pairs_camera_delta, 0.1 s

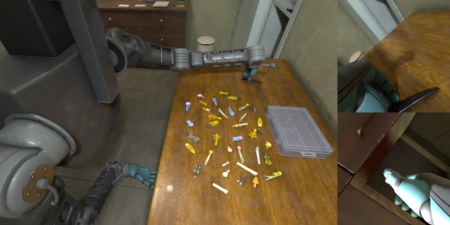R -63 261 798, 69 -44 -57, 71 58 41, 0, tips 65 95 80, 23 81 105, 4 85 111, -13 79 105. L 463 -194 1029, 3 69 72, -39 67 -63, 33, tips 14 -23 124, 21 -71 126, 4 -71 125, -12 -71 122. Base. Camera 1355, -2 -72 -69

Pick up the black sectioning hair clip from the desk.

R: position x=-1 y=+0 z=+0 rotation rx=+0.1 ry=-0.1 rz=+0.0 index index_x=+0 index_y=+0 index_z=+0 middle middle_x=+0 middle_y=+0 middle_z=+0 ring ring_x=+0 ring_y=+0 ring_z=+0 | L: position x=-2 y=+3 z=+2 rotation rx=+0.2 ry=-0.1 rz=+0.1 grip=+1 thumb thumb_x=+1 thumb_y=+1 thumb_z=+0 index index_x=+0 index_y=+0 index_z=+0 middle middle_x=+0 middle_y=+0 middle_z=+0 ring ring_x=+0 ring_y=+0 ring_z=+0 | base forward=+0 left=+0 turn_left=+0.0
